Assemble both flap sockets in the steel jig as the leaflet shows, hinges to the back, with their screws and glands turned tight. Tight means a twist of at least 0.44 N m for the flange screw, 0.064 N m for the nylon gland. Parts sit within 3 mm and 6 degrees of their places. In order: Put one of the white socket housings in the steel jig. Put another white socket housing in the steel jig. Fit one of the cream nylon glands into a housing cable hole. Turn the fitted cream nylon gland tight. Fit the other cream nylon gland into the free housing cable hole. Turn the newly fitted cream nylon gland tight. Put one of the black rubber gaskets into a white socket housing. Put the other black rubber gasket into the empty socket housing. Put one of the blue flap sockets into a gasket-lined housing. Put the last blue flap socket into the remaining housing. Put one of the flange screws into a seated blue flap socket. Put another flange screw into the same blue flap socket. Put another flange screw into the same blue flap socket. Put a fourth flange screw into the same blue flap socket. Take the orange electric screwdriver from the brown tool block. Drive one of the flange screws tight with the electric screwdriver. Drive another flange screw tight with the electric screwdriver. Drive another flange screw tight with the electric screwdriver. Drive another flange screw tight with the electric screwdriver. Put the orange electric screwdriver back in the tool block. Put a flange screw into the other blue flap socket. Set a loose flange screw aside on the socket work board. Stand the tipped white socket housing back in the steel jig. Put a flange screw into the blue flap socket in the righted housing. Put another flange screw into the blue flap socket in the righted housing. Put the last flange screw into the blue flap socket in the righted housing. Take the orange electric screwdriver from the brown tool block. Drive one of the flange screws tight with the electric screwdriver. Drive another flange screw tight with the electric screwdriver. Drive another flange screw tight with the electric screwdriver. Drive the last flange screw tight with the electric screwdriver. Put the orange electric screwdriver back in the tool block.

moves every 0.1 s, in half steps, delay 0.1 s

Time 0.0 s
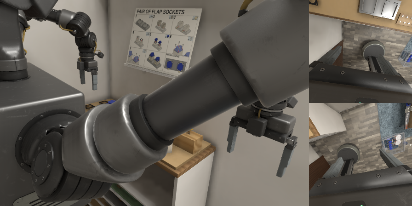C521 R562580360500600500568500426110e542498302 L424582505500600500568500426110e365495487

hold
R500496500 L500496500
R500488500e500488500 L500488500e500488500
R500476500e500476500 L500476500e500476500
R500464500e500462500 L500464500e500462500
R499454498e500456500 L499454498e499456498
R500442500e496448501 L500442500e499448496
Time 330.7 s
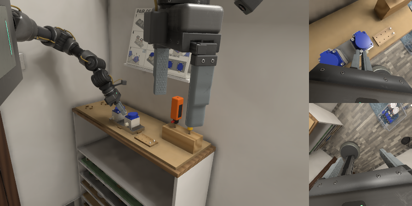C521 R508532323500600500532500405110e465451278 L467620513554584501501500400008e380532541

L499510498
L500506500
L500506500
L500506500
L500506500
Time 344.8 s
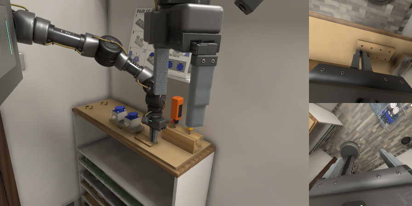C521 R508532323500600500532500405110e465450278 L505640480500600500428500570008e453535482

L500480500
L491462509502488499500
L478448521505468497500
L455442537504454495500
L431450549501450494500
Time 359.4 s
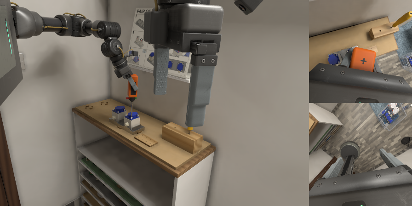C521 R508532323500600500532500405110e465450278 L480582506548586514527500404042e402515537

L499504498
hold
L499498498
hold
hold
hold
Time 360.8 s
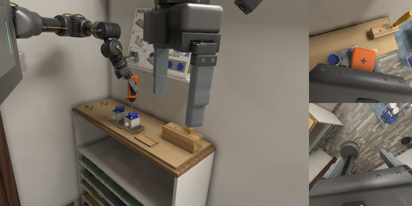C521 R507532323500600500532500405110e465450278 L480583506549586514527500404042e402515537

hold
L501516502
hold
hold
L500516500
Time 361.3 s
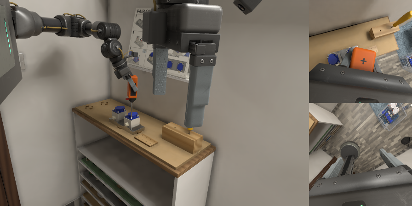C521 R507532323500600500532500405110e465450278 L480583506548586514528500404042e402516537

hold
hold
hold
L500518500
hold
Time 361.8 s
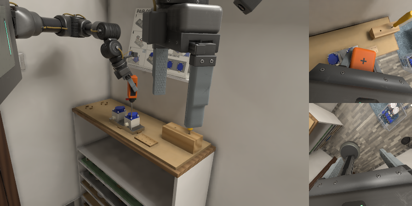C521 R507532323500600500532500405110e465451278 L480583506549586515528501404042e402516537

hold
hold
hold
hold
hold
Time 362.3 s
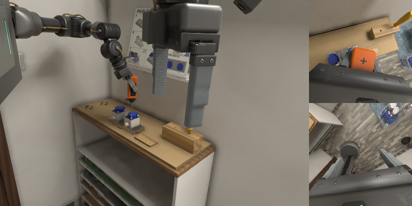C521 R507532323500600500532500405110e465450278 L480583506548586515528500404042e402516537

hold
L501516502
hold
hold
hold
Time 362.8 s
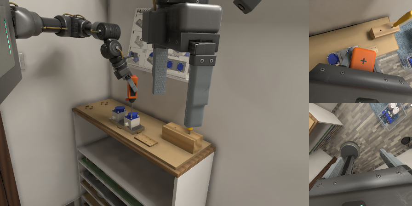C521 R507532323500600500532500405110e465450278 L480583506549586514528500404042e402516537

hold
L502516499
L502516499
hold
L501516502
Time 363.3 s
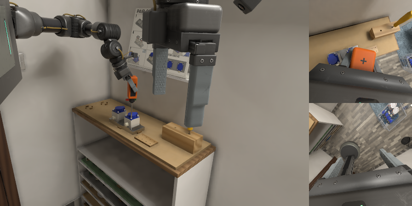C521 R507532323500600500532500405110e465450278 L480584506548586515528500404042e403516537

L501516502
hold
hold
L502516499
L502516499
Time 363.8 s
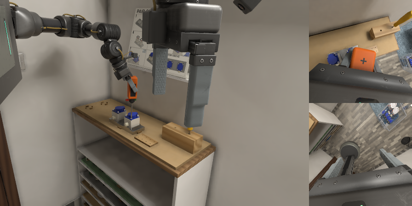C521 R507532323500600500532500405110e465450278 L480584506548586514528500404042e402516537

hold
L501516502
L501516502
hold
L502516499
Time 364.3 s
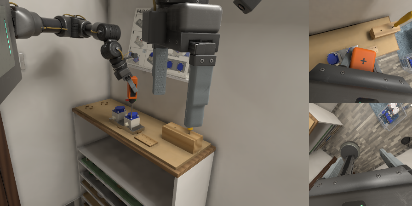C521 R507532323500600500532500405110e465450278 L480584506548586515530500405042e402516537

hold
L502518499
hold
L502516499
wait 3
L502518499
hold
hold
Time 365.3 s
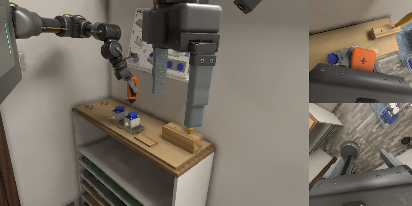C521 R507532323500600500532500405110e465450278 L480584506548586515530500405042e403516537

hold
L501514502498498501500
L501510502498488501500
L501506502500482500500e523492491
L501504502500480500500e526480491
L498502501500484500500e521472495
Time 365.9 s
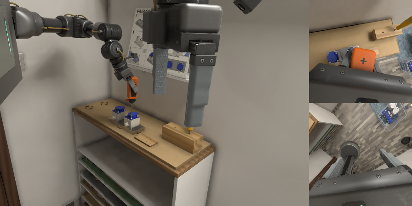C521 R507532323500600500532500405110e465451278 L480584507547586519537500407042e406516536

L498500501500490500500
hold
hold
L500500500497498500500
hold
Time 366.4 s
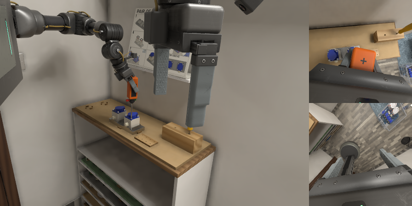C521 R508532323500600500532500405110e465450278 L480584507545586523544500410042e408512535

hold
L500496497500500500500e503492500
L500492497e504482499
L500486500e503474500
L500482500e500476500
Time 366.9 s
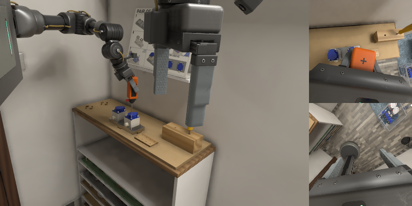C521 R508532323500600500532500405110e465451278 L480584507545586523545500411042e409511534

L497472500e497466500
L498466504498502501500e491456501
L498458528495514503500e456468517
L496462557491526504500e425486529
L496494577497528500500e415524533
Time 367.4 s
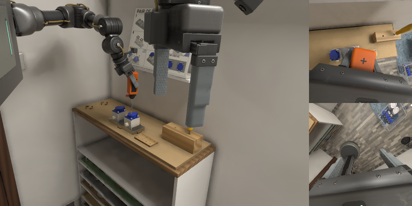C521 R508532323500600500532500405110e465450278 L480577508545587520542499409042e406503535

L498526577505524494500e431534524
L497536551508514494500
hold
L502500499
hold
